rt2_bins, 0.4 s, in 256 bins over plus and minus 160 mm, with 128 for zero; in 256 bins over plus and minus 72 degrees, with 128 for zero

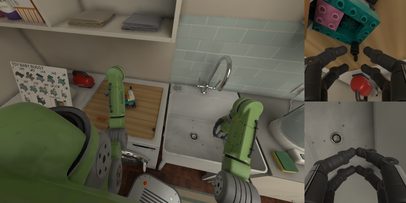R 511 -181 67, 0 0 -100, -99 -13 0, 0, tips 18 -5 146, 18 8 146, -18 7 146, -18 -6 146. L 468 517 110, 13 43 -90, -96 26 -1, 27, tips 18 21 146, 18 -22 146, -18 -19 146, -18 19 146. Base. Camera 102 56 683, 58 26 -77, 43 -90 1

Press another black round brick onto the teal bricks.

0 128 128 128 128 128 128 255 128 128 128 128 128 128 128 128 128 128 128 128 148 129 155 128 128 122 198 128 129 128 128 128 128 128 127 128 128 129 128 128 128 128
